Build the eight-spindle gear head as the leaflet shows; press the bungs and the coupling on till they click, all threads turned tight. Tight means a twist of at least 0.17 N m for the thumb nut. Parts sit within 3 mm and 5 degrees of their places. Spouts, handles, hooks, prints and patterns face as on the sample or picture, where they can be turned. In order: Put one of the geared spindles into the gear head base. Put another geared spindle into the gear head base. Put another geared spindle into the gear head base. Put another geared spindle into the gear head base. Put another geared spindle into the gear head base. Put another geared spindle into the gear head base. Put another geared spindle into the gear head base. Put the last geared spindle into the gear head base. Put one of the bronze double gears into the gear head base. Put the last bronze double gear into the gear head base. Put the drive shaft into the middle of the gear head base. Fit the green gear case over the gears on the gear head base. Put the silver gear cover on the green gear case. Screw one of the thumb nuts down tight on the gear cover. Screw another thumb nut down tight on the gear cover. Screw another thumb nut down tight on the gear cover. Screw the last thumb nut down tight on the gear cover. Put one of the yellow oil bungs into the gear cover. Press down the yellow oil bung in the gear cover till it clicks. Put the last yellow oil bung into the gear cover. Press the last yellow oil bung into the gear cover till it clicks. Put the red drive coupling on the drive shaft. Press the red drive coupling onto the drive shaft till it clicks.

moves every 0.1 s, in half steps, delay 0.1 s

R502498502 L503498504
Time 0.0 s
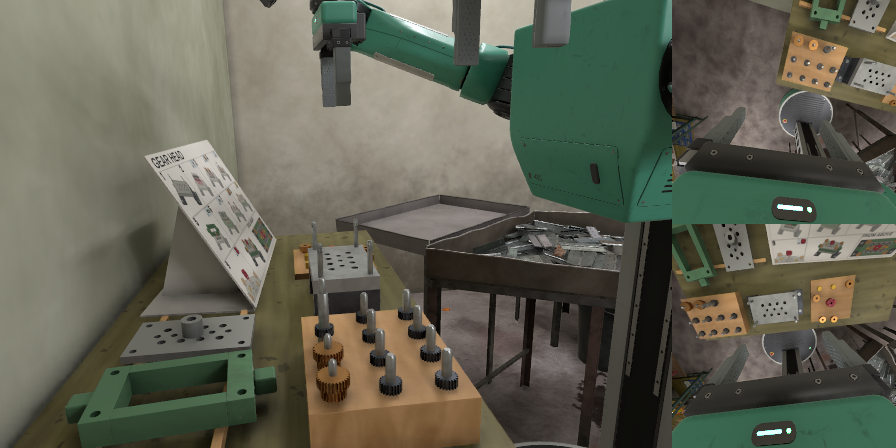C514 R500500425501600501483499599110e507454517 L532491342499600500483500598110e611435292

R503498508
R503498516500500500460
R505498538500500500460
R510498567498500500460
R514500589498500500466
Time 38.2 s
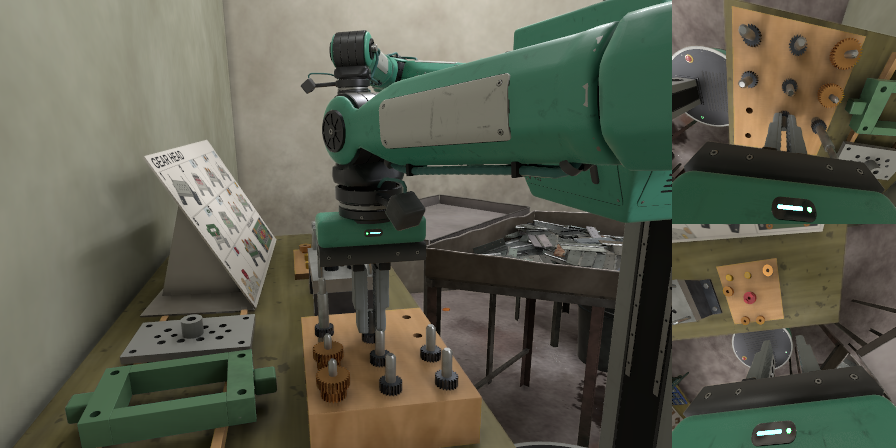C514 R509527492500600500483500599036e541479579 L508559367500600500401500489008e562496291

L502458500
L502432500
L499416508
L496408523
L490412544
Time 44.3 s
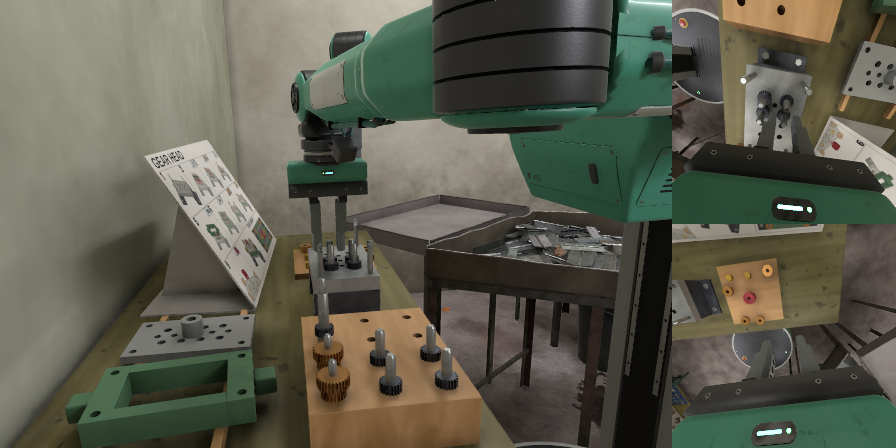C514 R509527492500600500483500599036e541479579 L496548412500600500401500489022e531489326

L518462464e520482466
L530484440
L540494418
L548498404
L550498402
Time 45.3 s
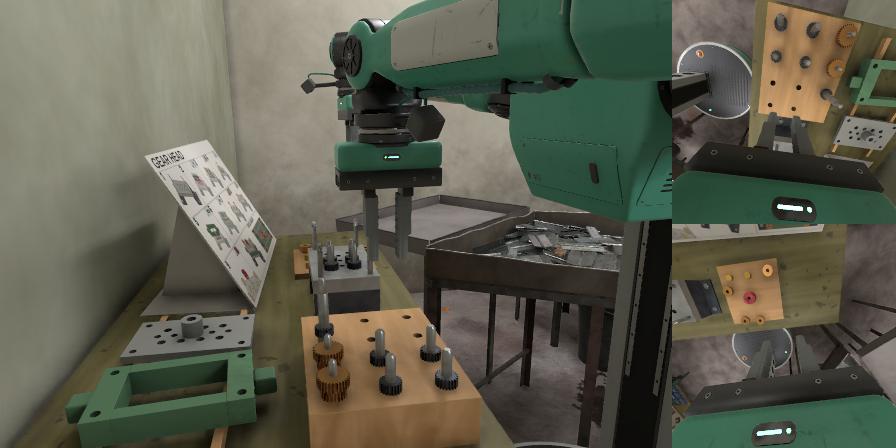C514 R509527492500600500483500599036e541479579 L517543368499600501401499489022e566488288

L535540433
L525560455
L512566476
L505558491
L502536500
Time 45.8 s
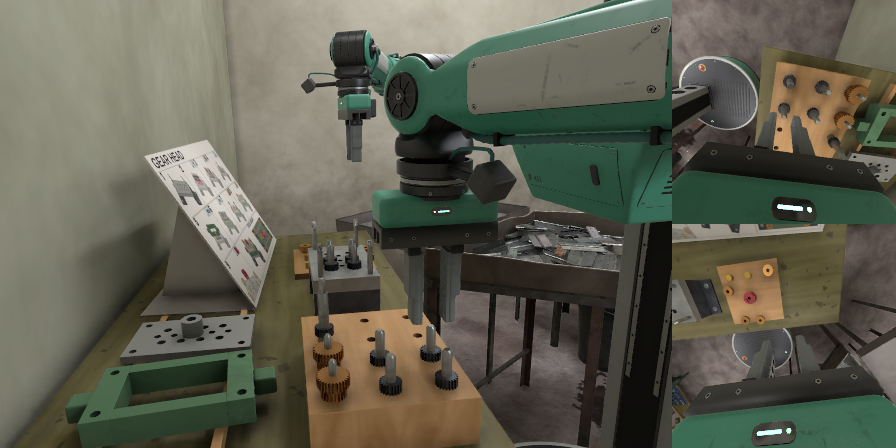C514 R509527491500600500483500599036e541480579 L523556356500600500401500489022e578495282

L502516502
L502504502
hold
hold
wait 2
L502500500500500500478
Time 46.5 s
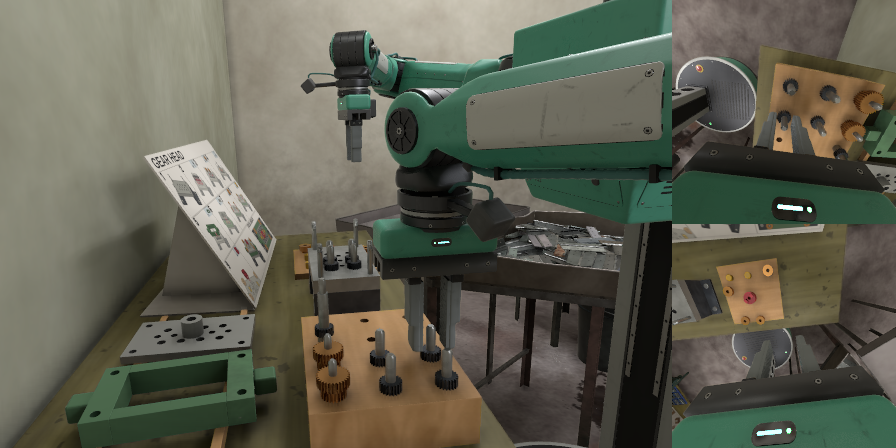C514 R509527492500600500483500599036e541480579 L523560357499600500401500489022e578496282

hold
hold
hold
L502492500
L502482500
L502460500e498478500
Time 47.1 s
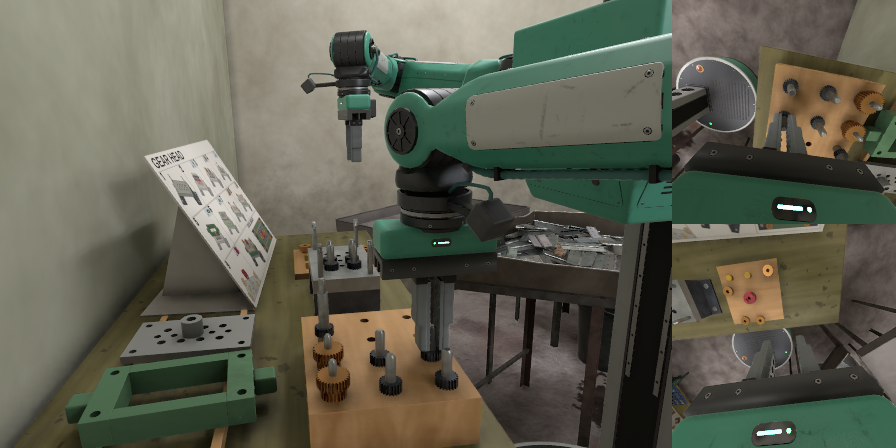C514 R509527492500600500483500599036e541480579 L523559356500600500401500489008e578495282

L502434502
L499416508
L496412521
L489416541
L483422562
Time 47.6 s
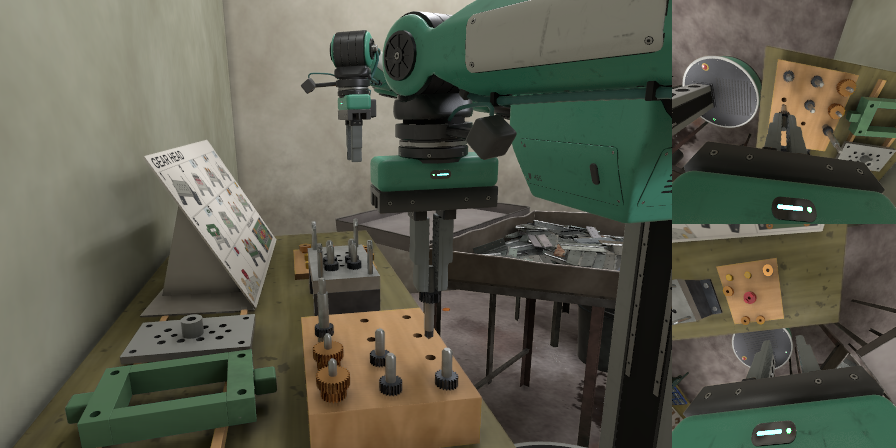C514 R509527491500600500483500599036e541480579 L522540360499600500401499489008e574486284

L477436579e421460548
L474456592e413464560
L473474598
L471490601
L471498601
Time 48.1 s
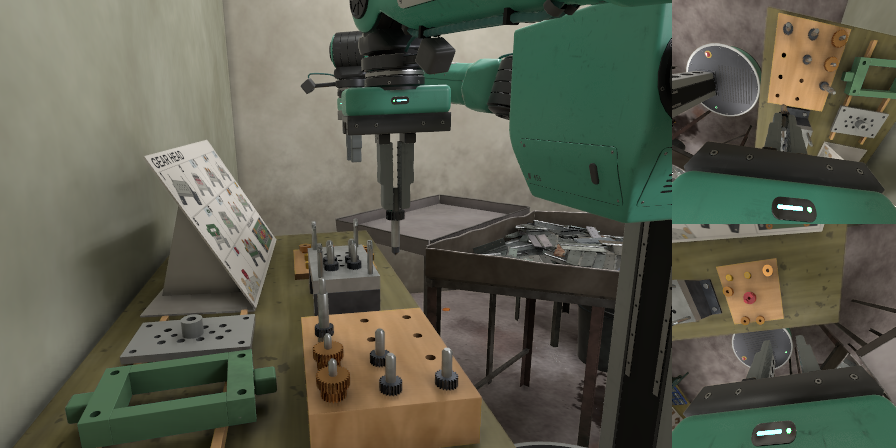C514 R509527492500600500483500599036e541479579 L514527386500600500401500489008e550479301

L471498601
L471498599e432490585
L472500596e440488586
L477512587
L482530568
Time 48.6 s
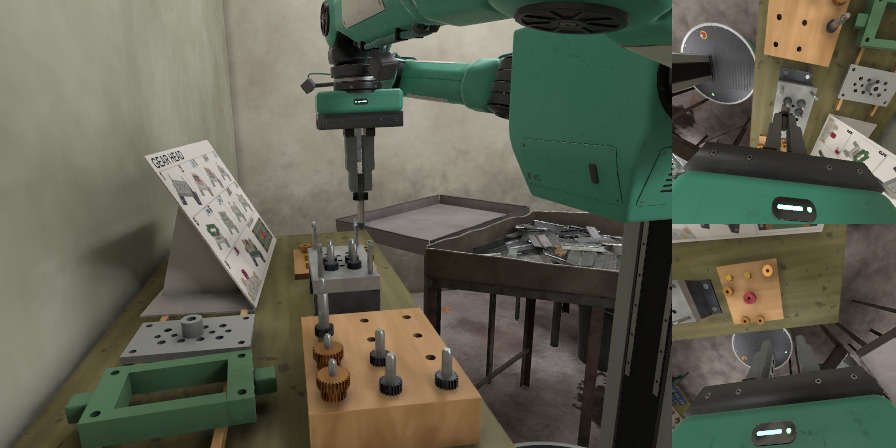C514 R509527492500600500483500599036e541479579 L506528414500600500401500489008e533476325

L487544543
L495552519
L501544504
L502526498
L502510498
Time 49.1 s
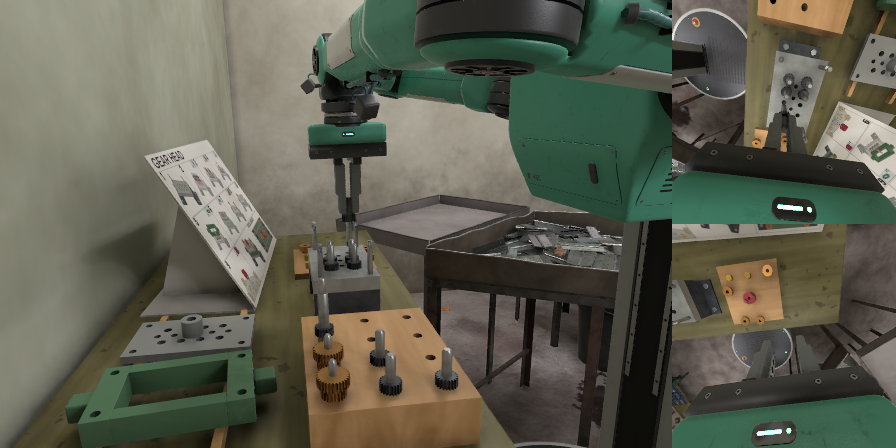C514 R509527492500600500483500599036e541479579 L503539420500600500401500489008e529483330

hold
hold
L504498497
hold
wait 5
L502504500
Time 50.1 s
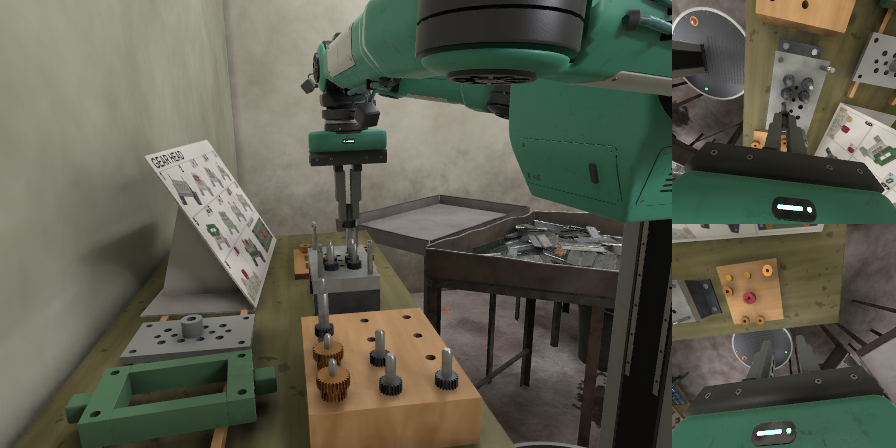C514 R509527492500600500483500599036e541479579 L503540420500600500401500489008e529483330

L502512500
L504516497
L504514497
L502510500
L500506502
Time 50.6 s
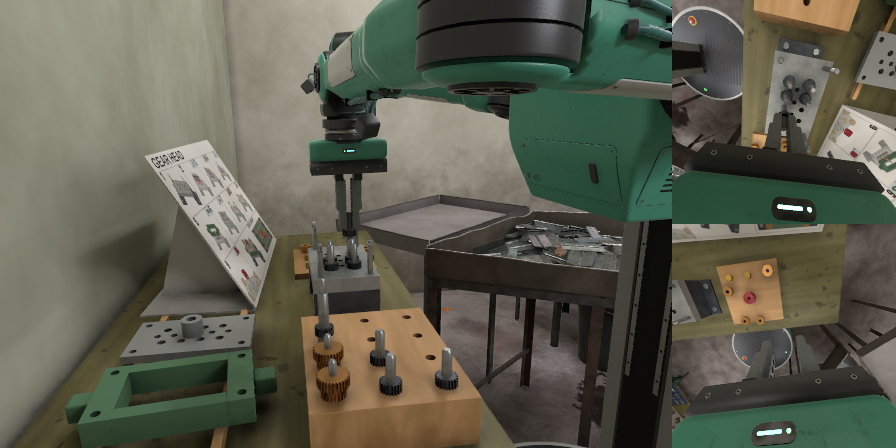C514 R509527492500600500483500599036e541479579 L503545420500600500401500489008e528485330

hold
L500500498
L501500496
L503502495
L506502497
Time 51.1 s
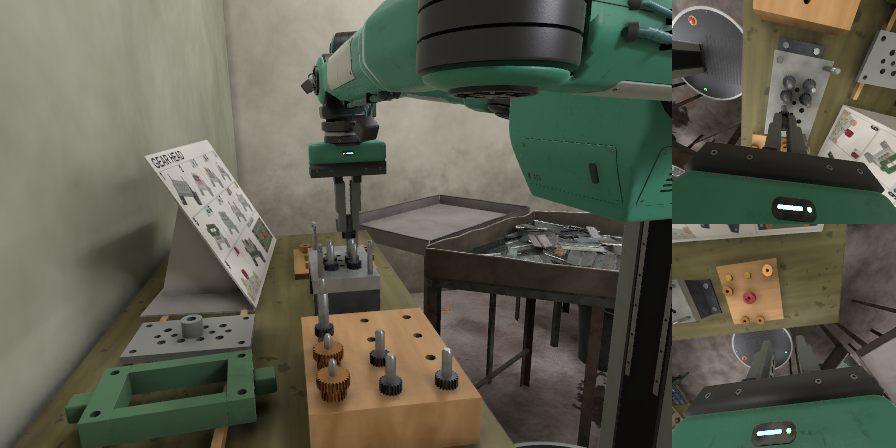C514 R509527492500600500483500599036e541479579 L503545420499600501401500489008e529485330

L506502499
L502500502
L500498502
hold
L502498498
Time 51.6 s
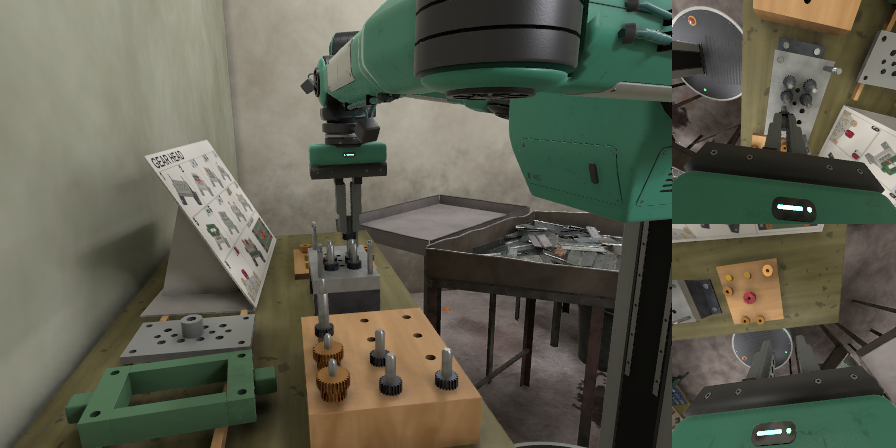C514 R509527492500600500483500599036e541479579 L503545420500600500401500489008e528486331

hold
hold
L504506499
L504516499
L502526500
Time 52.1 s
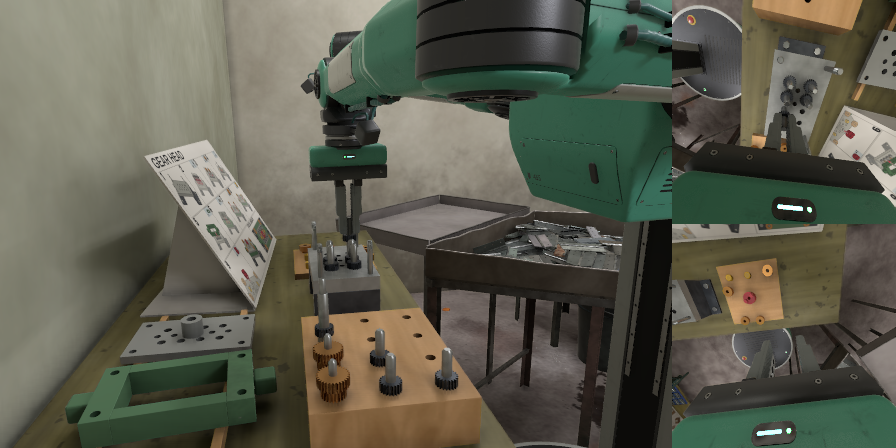C514 R509527492500600500483500599036e541479579 L504547420500600500401500489008e528487330

L502530500
L502524500
L502514500
hold
L502498500500500500514
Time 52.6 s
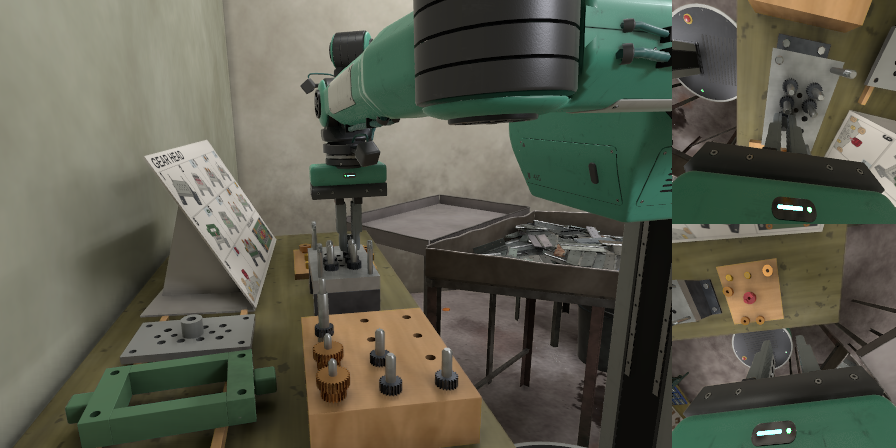C514 R509527492500600500483500599036e541479579 L503553420500600500401500489008e528490331

L502498500
hold
hold
L504496497
L504484497
L502470498
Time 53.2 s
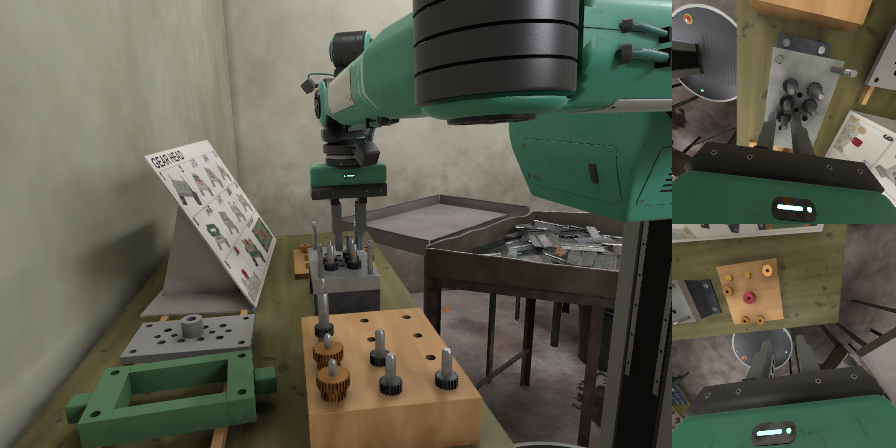C514 R509527492500600500483500599036e541479579 L504551420500600500401500489022e528489331

L503456493
L503448483
L506462456
L509482427
L512496405e548496425
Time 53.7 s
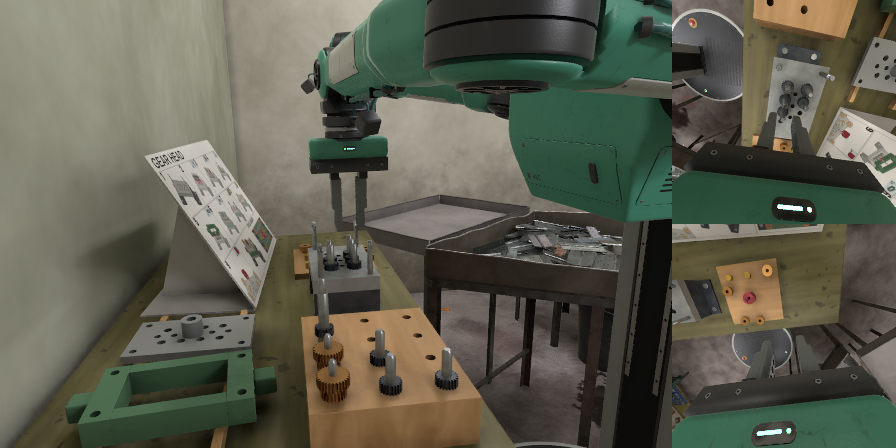C514 R509527492500600500483500599036e541479579 L504542414500600500401500489022e533485322

L511498392
L513498388
L513498388
L513498388
L513500390
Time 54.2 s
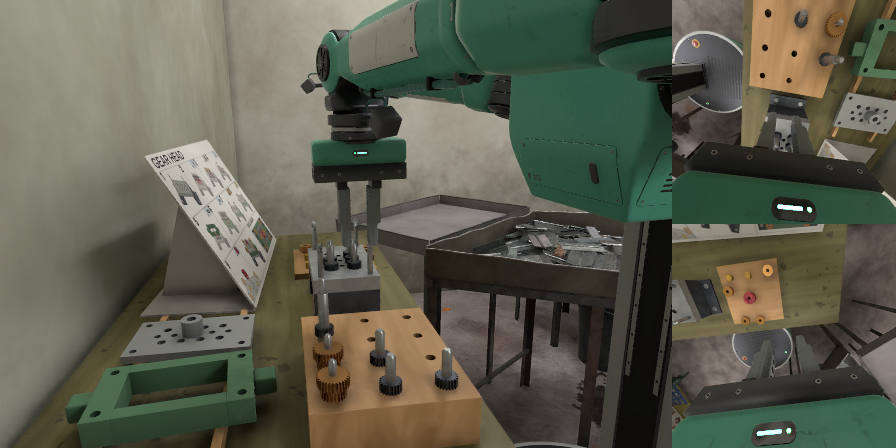C514 R509527492500600500483500599036e541479579 L507542381500600500401500489022e552486299

L513506392e582504435
L512516396e579506443
L510536417500500500500
L506560442
L503566471
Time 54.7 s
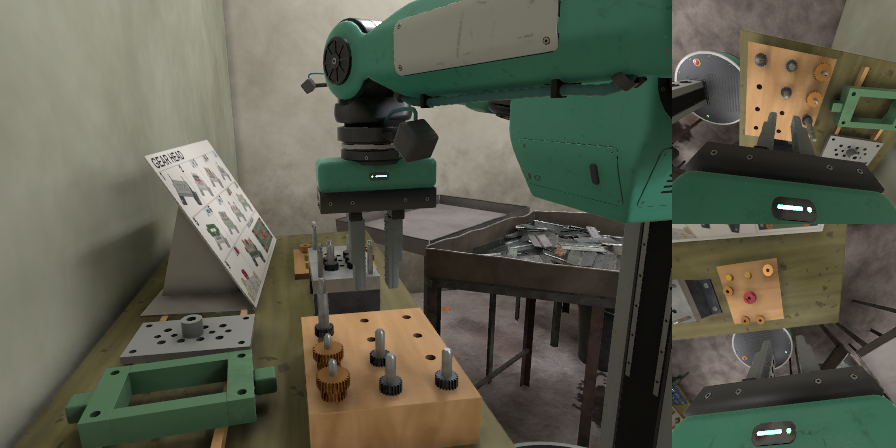C514 R509527491500600500483500599036e541480579 L509550356500600501401500489022e570490286

L503560491
L502540500
L502520500
hold
hold
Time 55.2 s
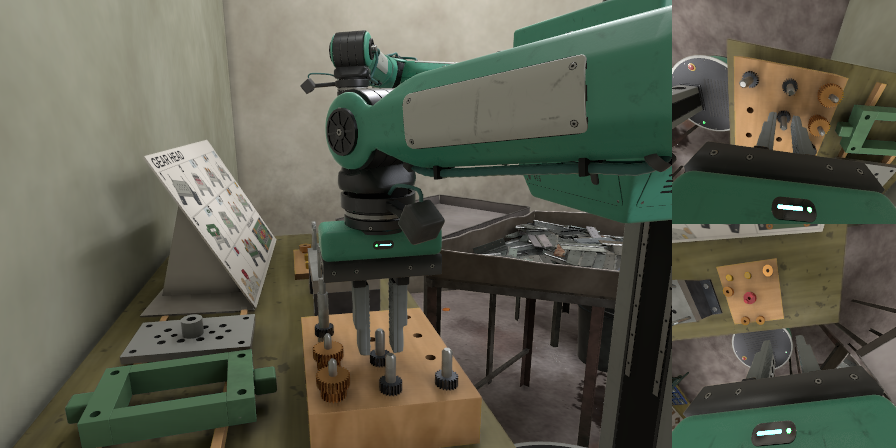C514 R509527492500600500483500599036e541480579 L509560355500600500401500489022e571494285

hold
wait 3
L502498500500500500478
hold
hold
hold
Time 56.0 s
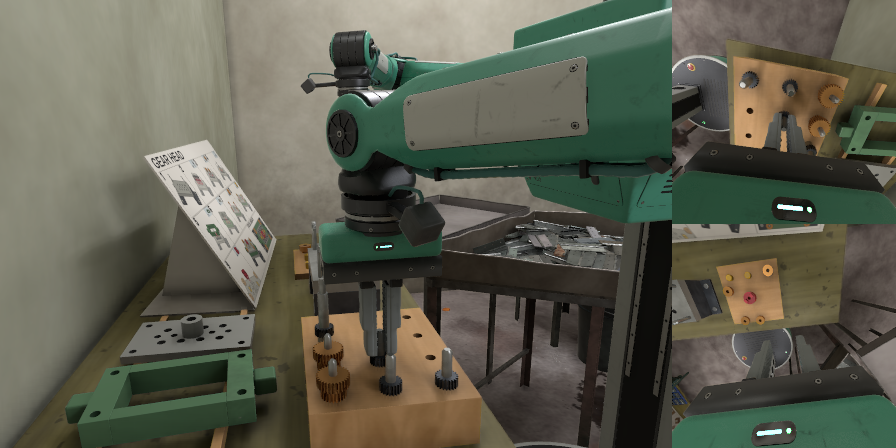C514 R509527492500600500483500599036e541480579 L509560355500600500401500489008e571494285

hold
L502488502
L502472502
L502446500
L500426502e500464500
L500414514
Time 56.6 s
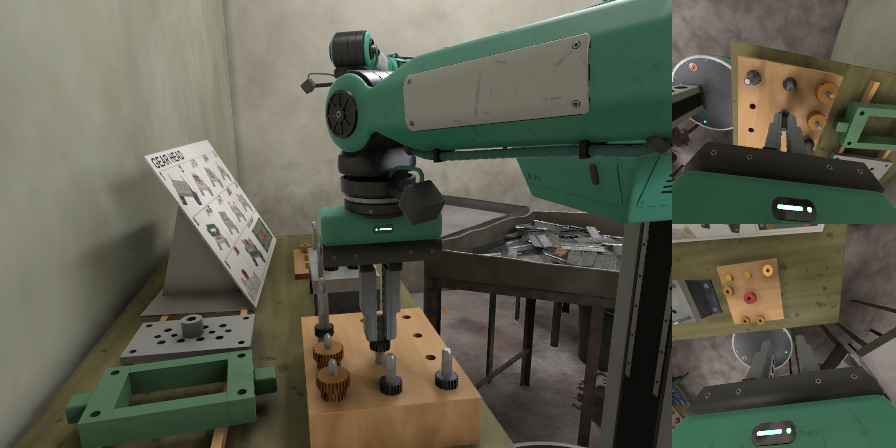C514 R509527491500600500483500599036e541480579 L509552355500600501401500489008e571489285

L497412529
L489418551
L484430572
L481448589
L479466599
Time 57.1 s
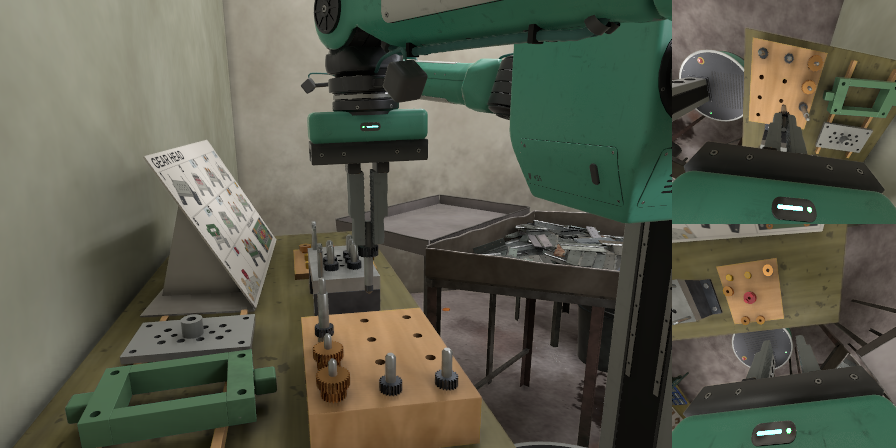C514 R509527492500600500483500599036e541479579 L506529371500600500401500489008e558480294

L479484601e423482568
L479496601e427486572
L479500601e430490577
L479500601e435494581
L479498599e441496581
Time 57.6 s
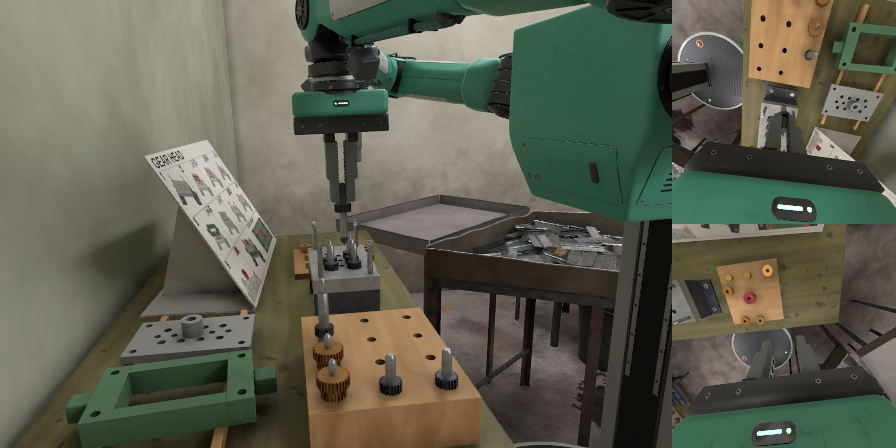C514 R509527492500600500483500599036e541479579 L500528397500600500401500489008e539476315

L480502595e446498585
L485518578
L490536557
R504498497 L495548529
L500548510
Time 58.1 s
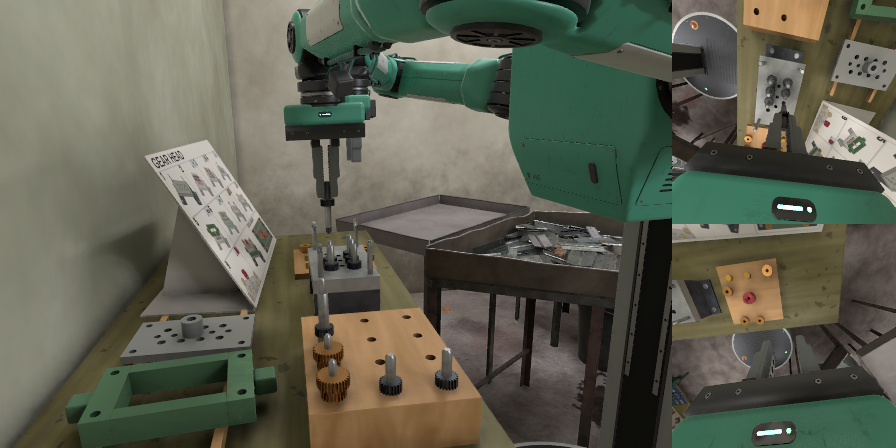C514 R509527492500600500483500599036e541479579 L495535419500600500401500489008e529479331

L502534502
L504518499
hold
hold
L502498498
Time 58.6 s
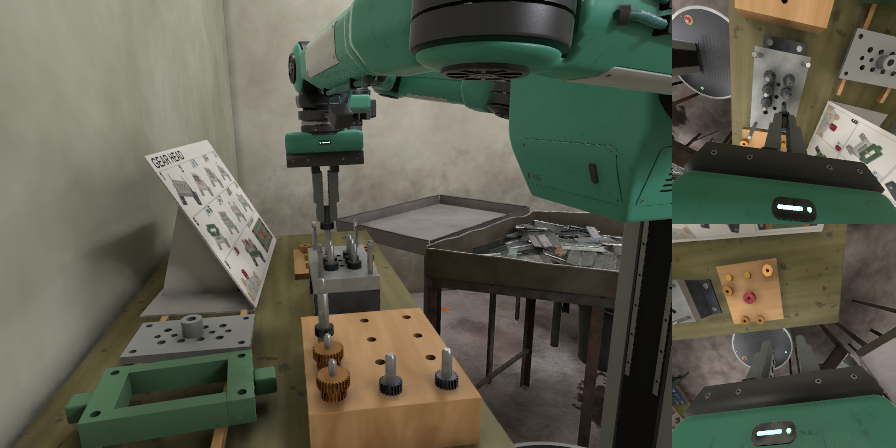C514 R509527492500600500483500599036e541479579 L495540419500600500401500489008e528482332

hold
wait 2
L504504497
L503512495
L501516496500498502500
L502514498
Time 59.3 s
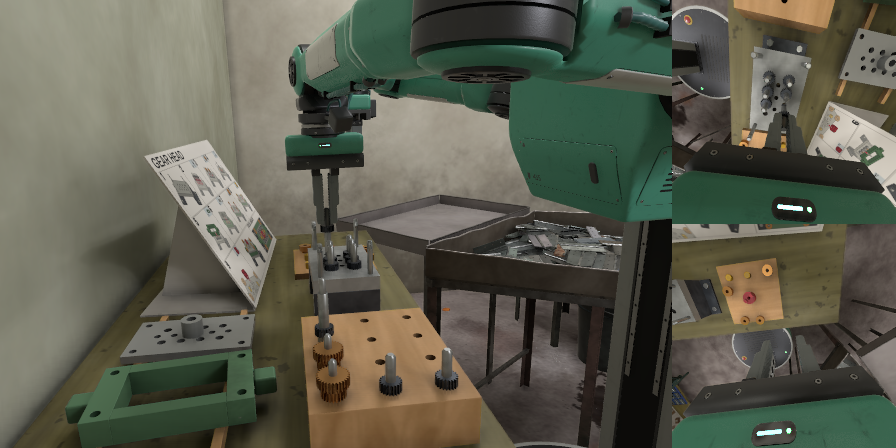C514 R509527492500600500483500599036e541479579 L495542418500600500401500488008e528483331

L502510502
hold
L500500498
L499502496
L501502496
